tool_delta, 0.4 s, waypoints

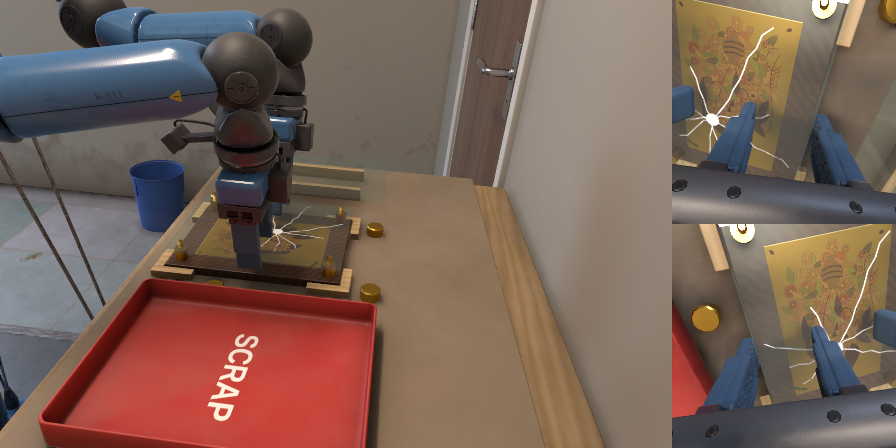R -82 341 574, 2 98 19, 12 -19 97, 50. L -68 341 696, -3 98 -19, 11 20 97, 51. Base. Camera 401, 3 47 88, 100 -5 0

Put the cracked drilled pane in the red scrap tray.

R498489470498500500499 L498471478502500500499 B500500500
